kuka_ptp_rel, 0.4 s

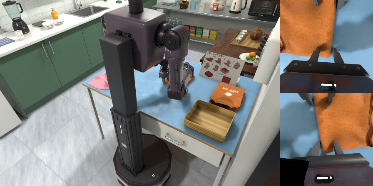R joints -4 6 -17 91 -35 -70 -40, 415 -75 818, 15 17 -97, 99 2 16, 43. L joints 0 10 -34 90 -16 -77 -38, 406 55 818, 16 0 -99, -99 -2 -16, 44. Torso joints 875. Base. Camera -646 -670 1739, 55 54 -63, 67 -74 -6

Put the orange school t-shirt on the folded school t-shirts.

R: PTP_REL {A1 0.26, A2 1.97, A3 -2.19, A4 0.36, A5 2.39, A6 2.49, A7 -0.05}
R: GRIP(30.6)
L: PTP_REL {A1 1.21, A2 2.19, A3 -3.22, A4 0.07, A5 2.33, A6 2.31, A7 1.37}
L: GRIP(32.4)
